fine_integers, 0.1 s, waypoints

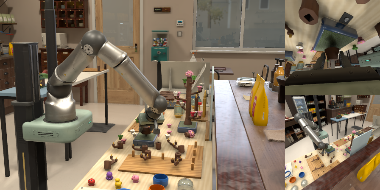R 454 35 66, -36 62 -70, -86 -50 0, 43. Camera 740 -1422 526, -20 96 -19, 98 20 0
45386,3465,6649,-22372,12842,9444,4282

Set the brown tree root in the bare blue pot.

45401,3468,5629,-22276,12954,9504,4019
